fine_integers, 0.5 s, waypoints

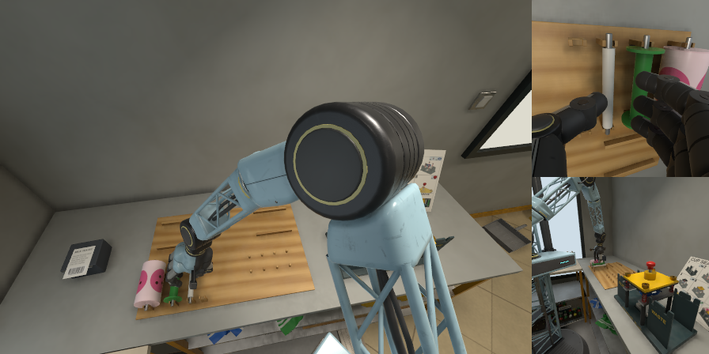R 10 659 118, -29 20 -94, -77 54 35, 30, tips 0 -28 176, 30 25 178, 0 26 178, -30 25 178. Base. Head 46 46. Camera -4 262 897, 48 50 -72, 72 -70 0
1027,65924,11847,13533,-26092,-4641,3003,0,-2767,17593,3034,2548,17830,0,2566,17774,-3034,2542,17777,0,0,0,8018,7996

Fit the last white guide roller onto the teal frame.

1575,66832,6040,13472,-26213,-4749,2992,0,-2781,17588,3034,2520,17824,0,2572,17768,-3034,2547,17771,0,0,1,7997,8001
